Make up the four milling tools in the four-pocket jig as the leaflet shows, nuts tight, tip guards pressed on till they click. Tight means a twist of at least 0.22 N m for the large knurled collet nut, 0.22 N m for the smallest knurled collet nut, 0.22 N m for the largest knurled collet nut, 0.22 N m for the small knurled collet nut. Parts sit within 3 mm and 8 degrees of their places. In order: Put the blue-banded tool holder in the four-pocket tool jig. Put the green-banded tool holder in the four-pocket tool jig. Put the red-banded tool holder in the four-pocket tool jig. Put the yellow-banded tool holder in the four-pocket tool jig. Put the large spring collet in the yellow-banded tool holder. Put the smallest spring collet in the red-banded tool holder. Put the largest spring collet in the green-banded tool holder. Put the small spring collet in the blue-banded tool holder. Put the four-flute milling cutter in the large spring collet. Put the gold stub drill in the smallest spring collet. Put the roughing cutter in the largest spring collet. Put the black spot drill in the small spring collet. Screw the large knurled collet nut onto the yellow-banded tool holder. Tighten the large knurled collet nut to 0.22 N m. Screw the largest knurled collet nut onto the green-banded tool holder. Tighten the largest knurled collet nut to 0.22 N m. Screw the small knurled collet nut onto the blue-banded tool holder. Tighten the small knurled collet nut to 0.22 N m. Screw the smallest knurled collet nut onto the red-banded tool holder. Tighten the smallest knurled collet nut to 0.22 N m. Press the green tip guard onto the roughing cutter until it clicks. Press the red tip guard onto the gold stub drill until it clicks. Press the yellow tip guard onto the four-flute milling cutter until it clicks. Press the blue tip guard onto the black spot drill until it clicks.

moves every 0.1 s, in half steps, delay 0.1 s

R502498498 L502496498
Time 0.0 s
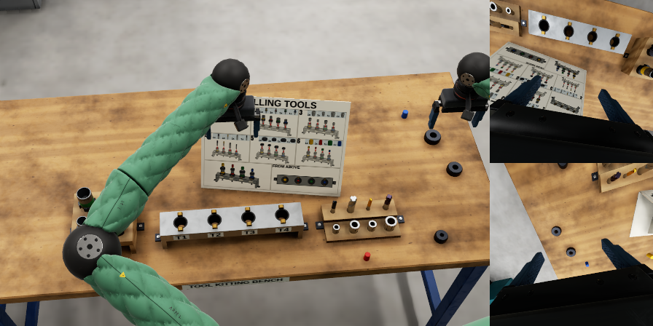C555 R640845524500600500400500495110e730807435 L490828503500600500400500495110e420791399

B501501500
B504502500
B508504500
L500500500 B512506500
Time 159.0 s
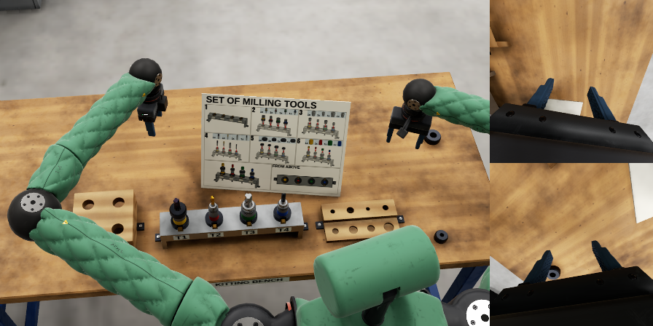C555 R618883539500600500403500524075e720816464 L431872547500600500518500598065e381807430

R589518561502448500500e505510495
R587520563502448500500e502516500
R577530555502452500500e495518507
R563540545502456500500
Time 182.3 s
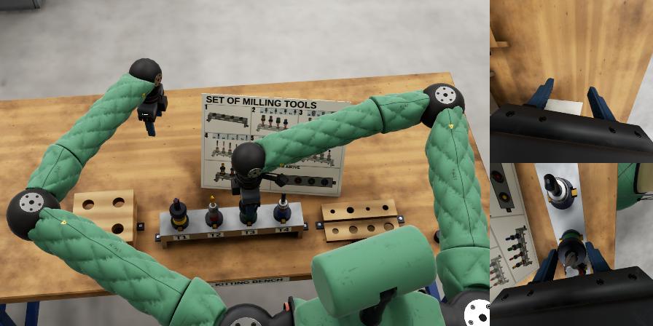C555 R500872476500600500512500401051e622805507 L431872547500600500518500598065e381806431

R502496498500500500490
R502496498500500500490
hold
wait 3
R502496498500546500500
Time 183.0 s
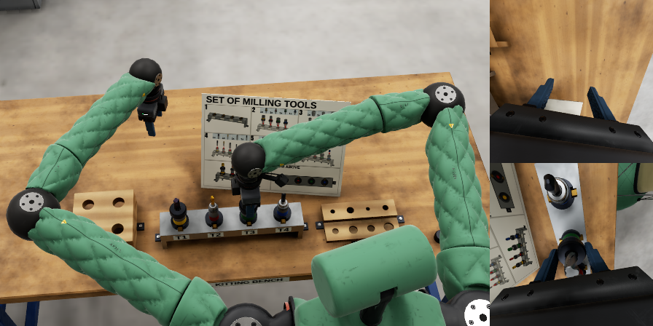C555 R500872476500600500512500401050e622805507 L431872547500600500518500598065e381806431

R502496498500592500500
R502496498500608500500e493484497
R502496498500610500500
R502496498500610500500
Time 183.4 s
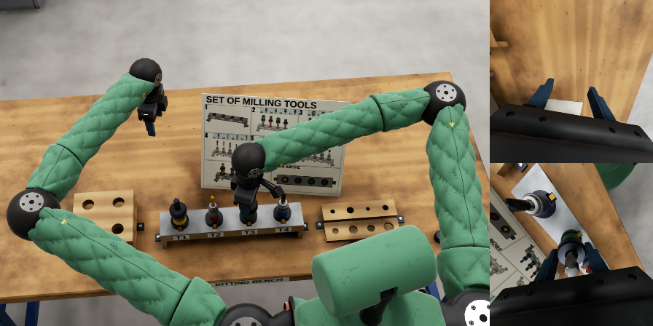C555 R500872476500600500458500409050e622802507 L431872547500600500518500598065e381806431

R502496500500608500500e493480495
R502496500500606500500
R502496500500608500500
R502496500500608500500e493478495
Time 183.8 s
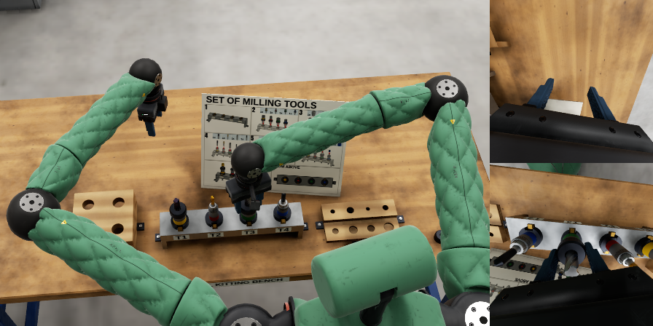C555 R500873476500600500405500470050e621796505 L431872547500600500518500598065e381807431

R502496500500608500500
R502496500500610500500
R502496500500608500500e488474492
R502496500500608500500
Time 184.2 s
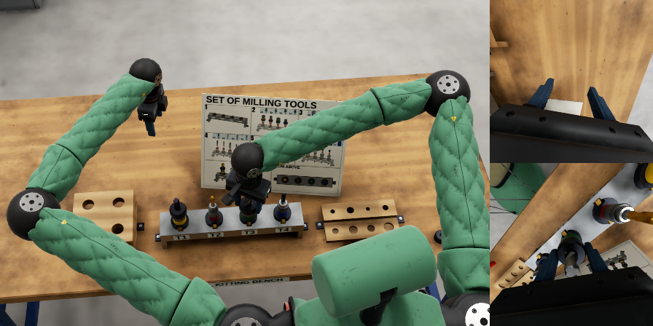C555 R500873476500600500414500551050e620790504 L431872547500600500518500598065e381807431

R504496499502608500500
R504496499502606498500e486468488
R504496497500606498500
R502496498500608500500
